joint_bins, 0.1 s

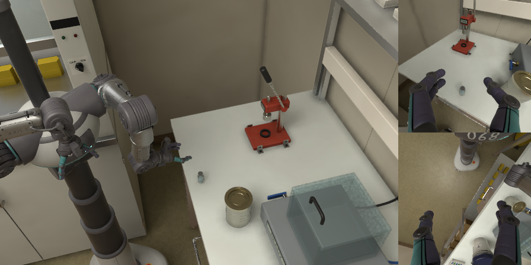R joints 152 22 68 108 -34 -83 -20, 225 -49 455, 0 0 -100, 0 100 0, 83, tips 0 -50 96, 8 49 97, -8 49 97. L joints 115 -10 9 131 88 67 108, 226 286 213, 13 89 -44, 99 -14 0, 53, tips 0 32 96, 8 -32 97, -8 -32 97. Torso joints 551. Camera 901 -242 1200, -51 46 -72, 71 70 -6

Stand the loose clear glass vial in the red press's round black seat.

128 128 128 128 128 128 128 255 128 128 128 128 128 128 128 128 128 128 128 128 128 128 128 128 164 128 128 128 128 128 128 128 128 128 121
